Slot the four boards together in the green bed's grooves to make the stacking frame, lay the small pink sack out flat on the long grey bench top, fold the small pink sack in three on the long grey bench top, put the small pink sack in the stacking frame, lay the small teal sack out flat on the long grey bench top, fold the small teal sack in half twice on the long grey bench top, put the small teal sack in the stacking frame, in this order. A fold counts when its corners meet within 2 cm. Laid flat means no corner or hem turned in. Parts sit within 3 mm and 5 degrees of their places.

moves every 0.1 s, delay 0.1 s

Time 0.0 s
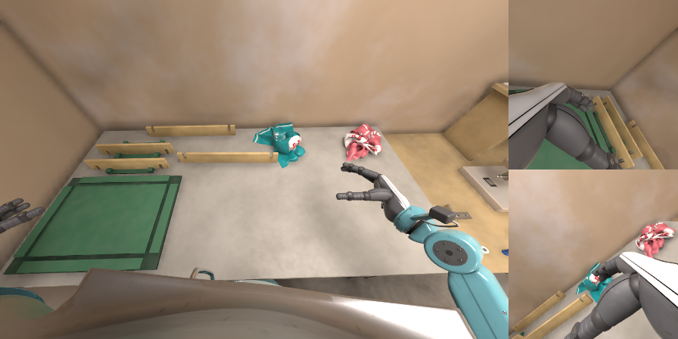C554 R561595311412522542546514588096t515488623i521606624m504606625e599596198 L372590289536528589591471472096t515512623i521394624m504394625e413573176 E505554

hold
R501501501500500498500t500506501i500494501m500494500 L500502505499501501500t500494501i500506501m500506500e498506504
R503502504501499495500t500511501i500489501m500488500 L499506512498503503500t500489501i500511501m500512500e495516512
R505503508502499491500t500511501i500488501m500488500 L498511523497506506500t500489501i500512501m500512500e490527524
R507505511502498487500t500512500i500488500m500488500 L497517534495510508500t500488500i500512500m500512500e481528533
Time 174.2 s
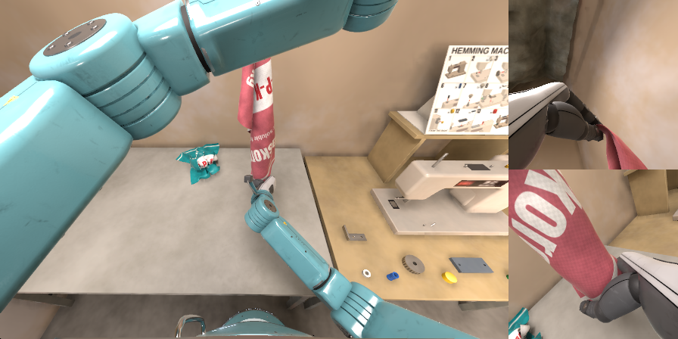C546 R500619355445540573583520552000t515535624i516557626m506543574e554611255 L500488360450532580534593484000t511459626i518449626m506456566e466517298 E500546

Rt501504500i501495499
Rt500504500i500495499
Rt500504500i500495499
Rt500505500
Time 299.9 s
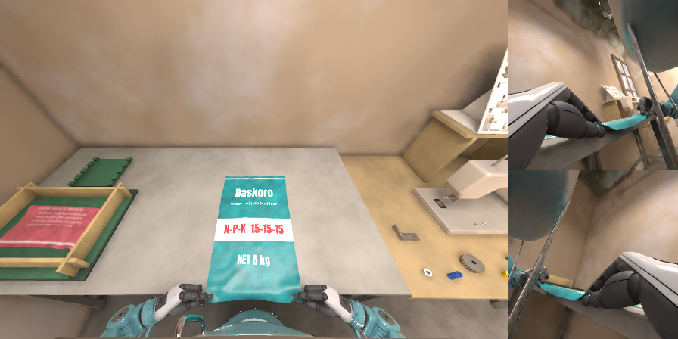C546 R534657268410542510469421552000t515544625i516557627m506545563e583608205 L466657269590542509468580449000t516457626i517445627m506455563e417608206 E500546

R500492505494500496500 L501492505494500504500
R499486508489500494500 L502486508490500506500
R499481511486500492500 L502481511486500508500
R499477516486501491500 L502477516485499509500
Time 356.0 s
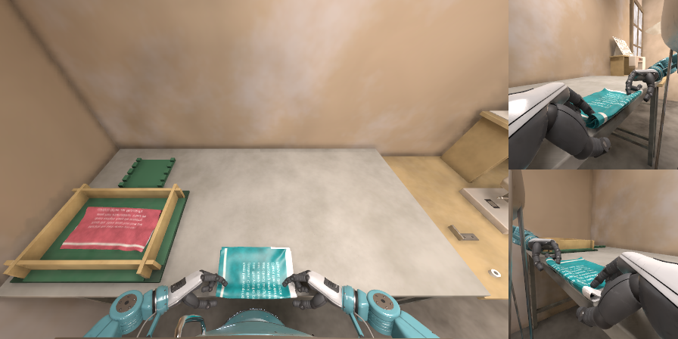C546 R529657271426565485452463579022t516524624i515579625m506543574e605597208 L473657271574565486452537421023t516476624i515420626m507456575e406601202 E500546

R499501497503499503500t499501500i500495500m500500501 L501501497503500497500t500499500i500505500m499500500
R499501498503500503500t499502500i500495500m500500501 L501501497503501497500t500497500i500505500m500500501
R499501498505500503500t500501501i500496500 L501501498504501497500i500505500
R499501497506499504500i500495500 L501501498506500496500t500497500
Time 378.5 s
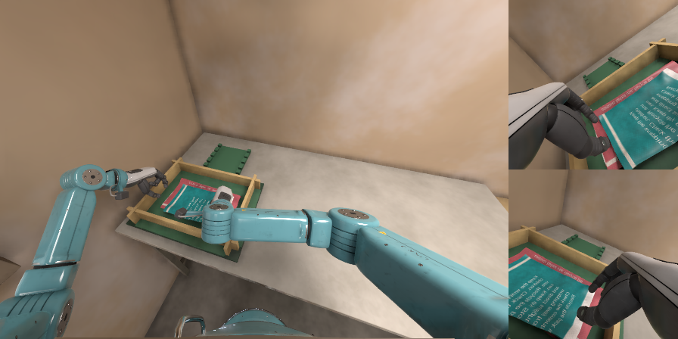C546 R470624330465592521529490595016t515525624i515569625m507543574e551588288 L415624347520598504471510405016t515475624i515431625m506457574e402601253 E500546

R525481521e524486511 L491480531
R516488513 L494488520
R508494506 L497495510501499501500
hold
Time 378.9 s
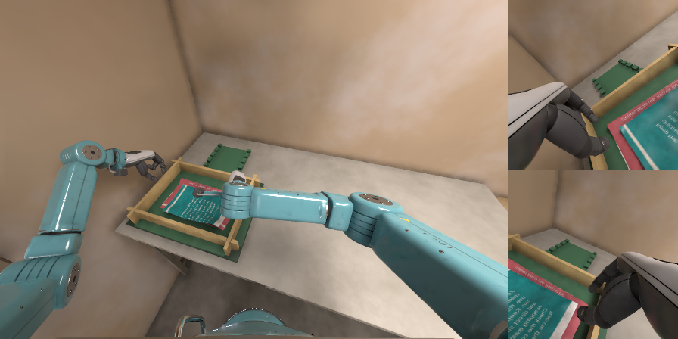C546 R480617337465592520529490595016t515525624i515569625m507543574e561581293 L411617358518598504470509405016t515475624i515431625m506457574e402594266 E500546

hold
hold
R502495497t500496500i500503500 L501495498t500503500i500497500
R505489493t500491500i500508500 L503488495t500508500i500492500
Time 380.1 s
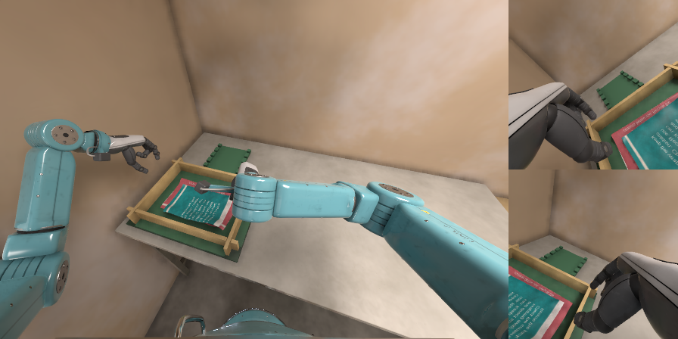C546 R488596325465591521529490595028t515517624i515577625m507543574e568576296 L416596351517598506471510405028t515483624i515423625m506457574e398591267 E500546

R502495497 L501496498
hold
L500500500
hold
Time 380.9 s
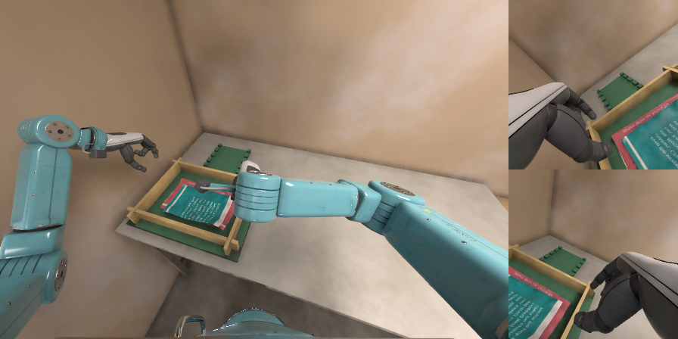C546 R489595324465592520529490595028t515517624i515577625m507543574e568576296 L416595350517598505471510405028t515483624i515423625m506457574e398590267 E500546

hold
hold
hold
hold
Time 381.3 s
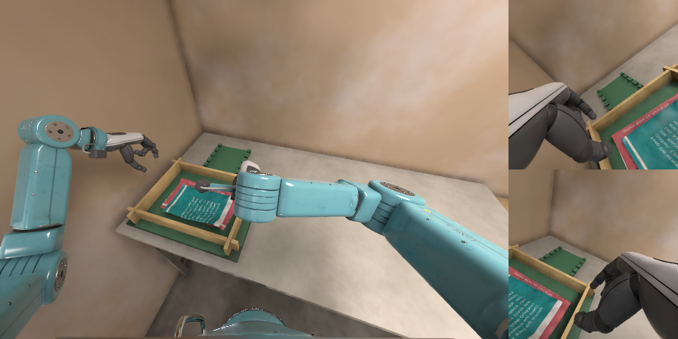C546 R489595324465592520529490595028t515517624i515577625m507543574e568576296 L416595350517598505471510405028t515483624i515423625m506457574e398590267 E500546

done
